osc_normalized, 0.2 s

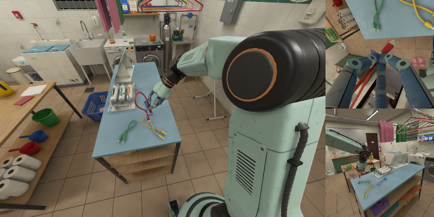R 473 175 276, -5 59 -81, -77 -54 -35, 0, tips 0 -7 148, 4 2 147, -6 8 148. Base. Head -12 46. Camera 53 194 688, 68 -14 -72, -20 -98 0

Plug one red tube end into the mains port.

[-0.003, -0.004, 0.002, 0.000, 0.008, 0.000, 1.00, 0.000, 0.000, 0.000, 0.000, 0.000, 0.000, 0.000, 0.000, 0.000, -0.003, 0.000, 0.000, 0.000, 0.000]
